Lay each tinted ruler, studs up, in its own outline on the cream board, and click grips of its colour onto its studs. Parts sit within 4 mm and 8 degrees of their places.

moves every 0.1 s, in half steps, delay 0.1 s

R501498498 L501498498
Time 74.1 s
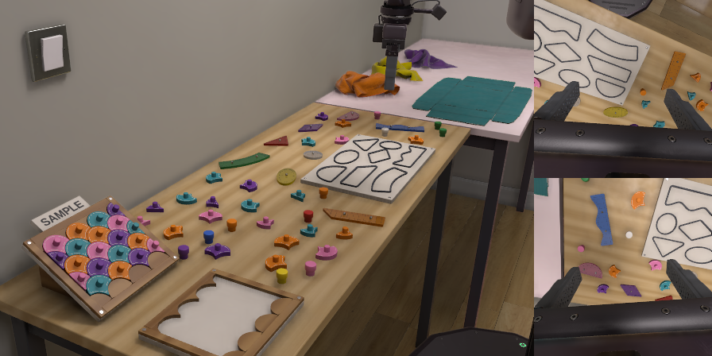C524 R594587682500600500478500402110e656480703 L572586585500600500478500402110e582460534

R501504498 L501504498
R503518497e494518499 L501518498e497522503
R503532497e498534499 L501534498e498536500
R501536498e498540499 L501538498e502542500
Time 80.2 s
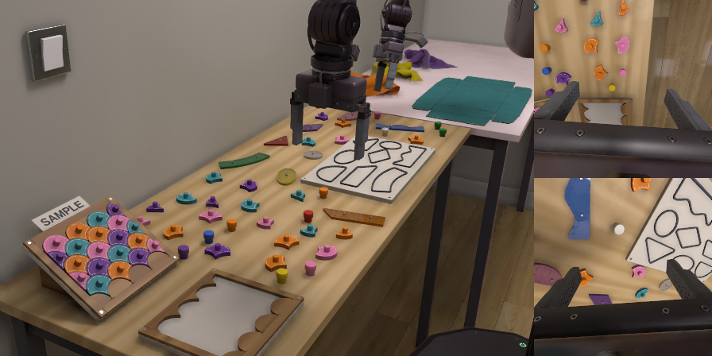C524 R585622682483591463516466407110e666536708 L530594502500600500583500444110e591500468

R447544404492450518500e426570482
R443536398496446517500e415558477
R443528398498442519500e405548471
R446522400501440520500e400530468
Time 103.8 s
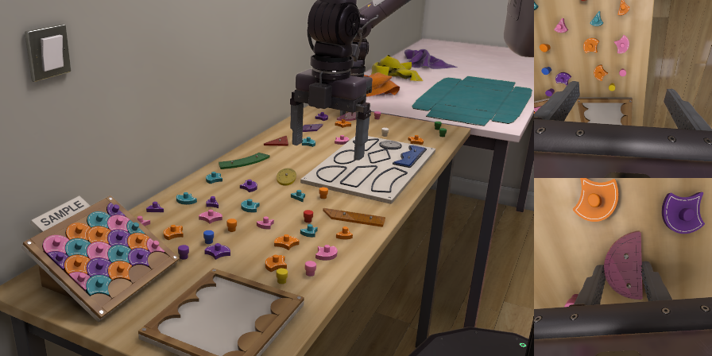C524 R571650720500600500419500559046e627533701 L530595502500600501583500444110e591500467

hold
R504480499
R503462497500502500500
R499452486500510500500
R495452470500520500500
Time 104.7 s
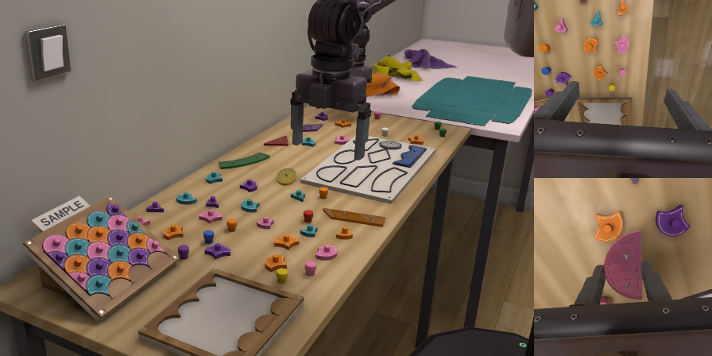C524 R568639708500600500441500581046e631528703 L530595501500600501583500444110e591500467

R490498449500536500500
R491498451500536500500
R490498449500536500500
R490500449500536500500
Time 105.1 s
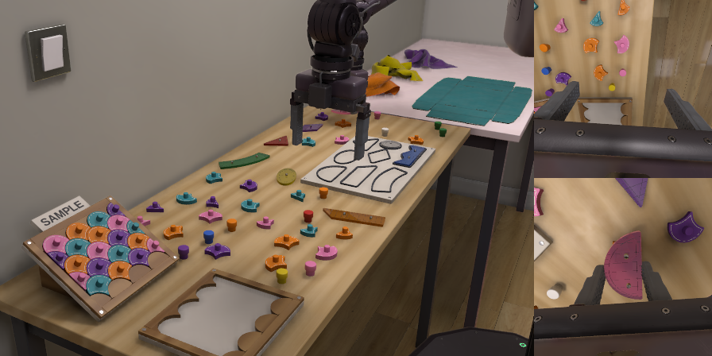C524 R566639698500600500463500593046e629530702 L530595501500600501583500444110e591500467

R490498449500536500500
R491498451500536500500
R491500451500536500500
R491498451498536500500
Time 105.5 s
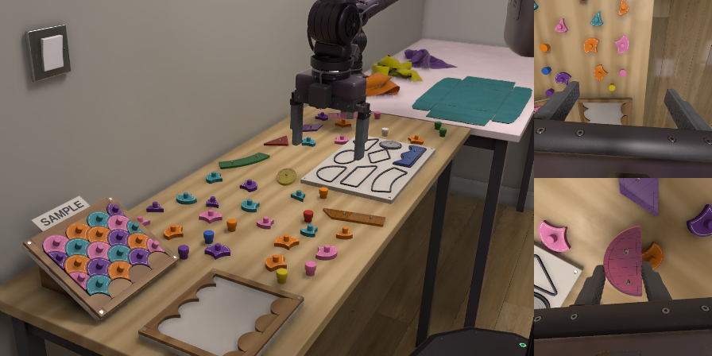C524 R563639687500600500490500599046e626532700 L530595501500600501583500444110e591500467

R491498451498536500500
R491500451500536500500
R491498451500536500500
R490498449500536500500
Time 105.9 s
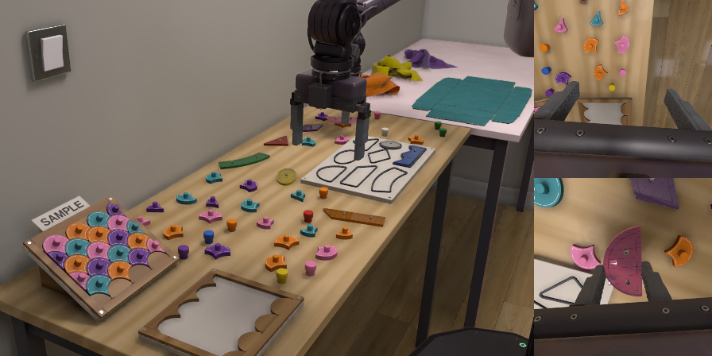C524 R561639676500600500518500598046e622534698 L530595501500600501583500444110e591500467

R491498451500538500500
R491498451500538500500e473508480
R491500451500536500500
R491498451500536500500
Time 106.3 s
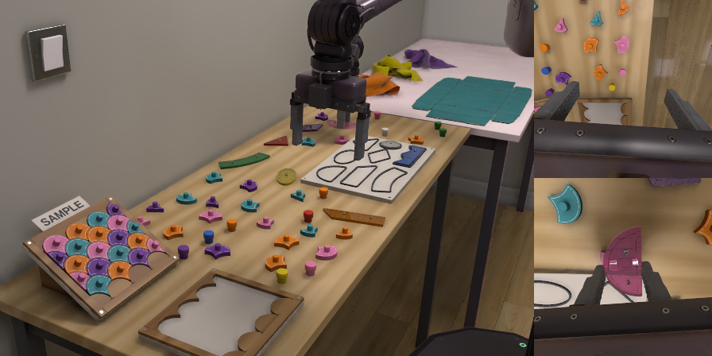C524 R558639665500600500545500589046e618537694 L530595501500600501583500444110e591500467

R491498451500536500500
R491498451500536500500
R491500453500536500500
R489500451500536502500
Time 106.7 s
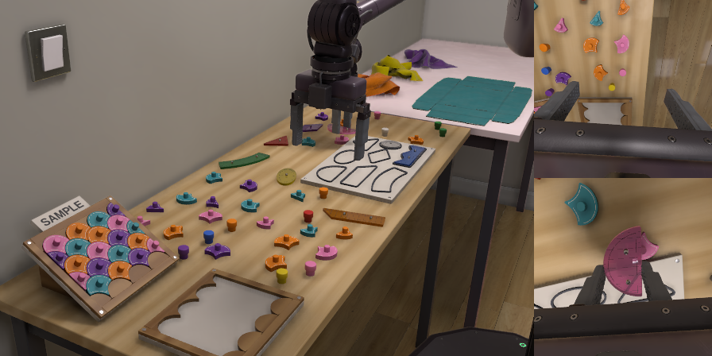C524 R555639652500600500570500571046e613540689 L530595501500600501583500444110e591500467

R491498451500536500500
R491496451500536500500
R491498451500536500500
R491500453500536500500
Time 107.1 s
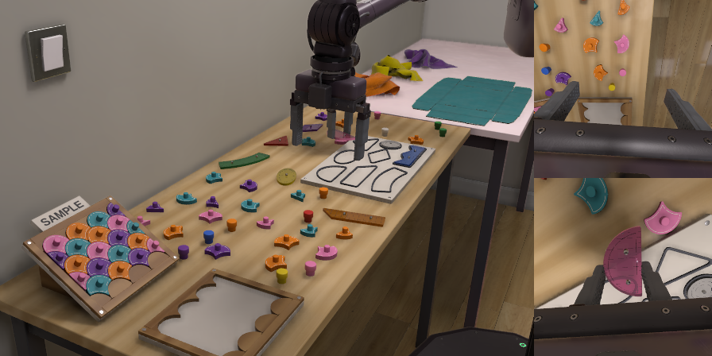C524 R553639642500600500585500552046e608543683 L530595501500600501583500444110e591500467

R491500453500536500500
R491498453500536502500
R491498453500536502500
R491498451498536500500e474506461
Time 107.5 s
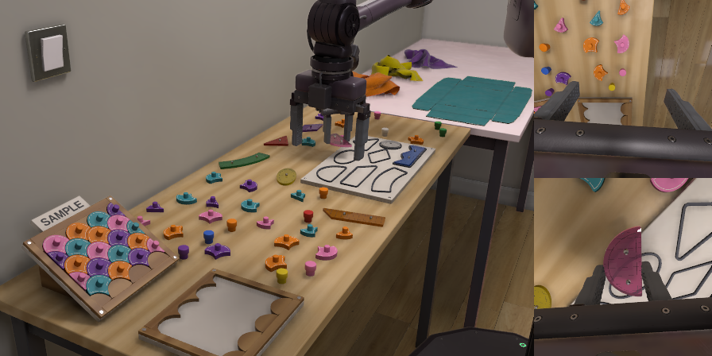C524 R550639631500600500596500526046e604547676 L530595501500600501583500444110e591500467

R491498451500536500500e470494460
R491498453500536500500e472496459
R491498453500536500500e478504458
R491498453500536500500
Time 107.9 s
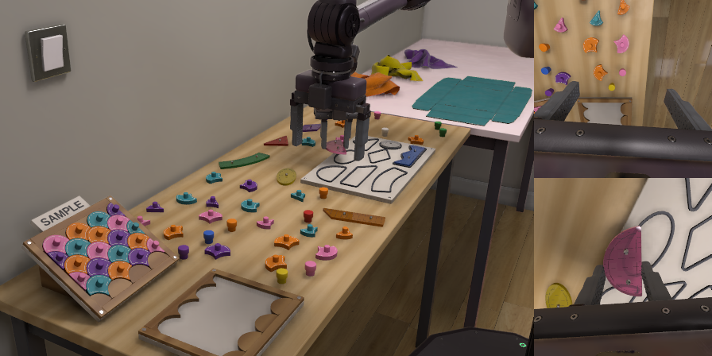C524 R547639620500600500600500499046e598546668 L530595501500600501583500444110e592500467

R491498451500536500500
R491500451498536500500e479496454
R491500453500536502500e479494454
R492500455500536502500e485504454
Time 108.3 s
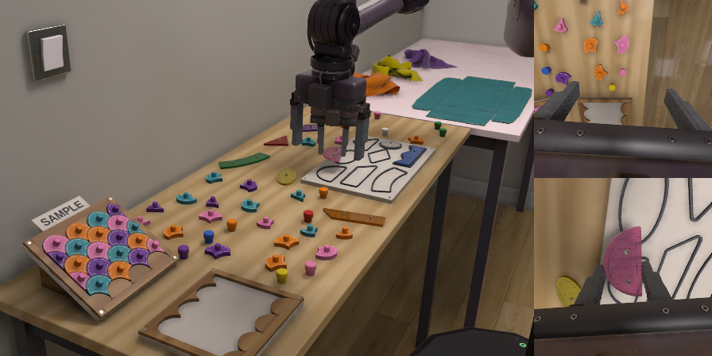C524 R544640608500600500595500468046e594547658 L530595501500600501583500444110e591500467

R493502461500530500500e490508455
R495504470500524500500
R499510480500516500500
R500510490498510500500
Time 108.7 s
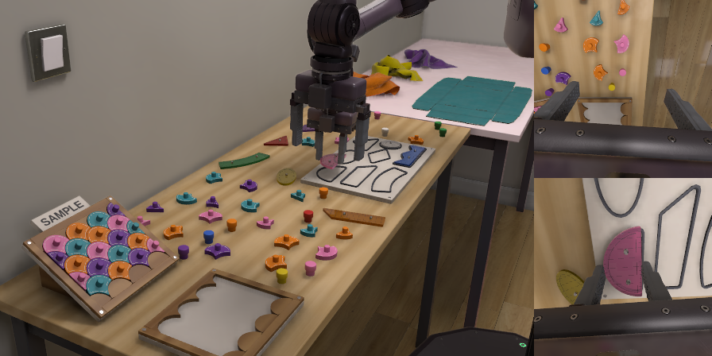C524 R543641602500600501588500453046e593549651 L530595501500600501583500444110e591500467

R501504496
R502500501
hold
hold
hold
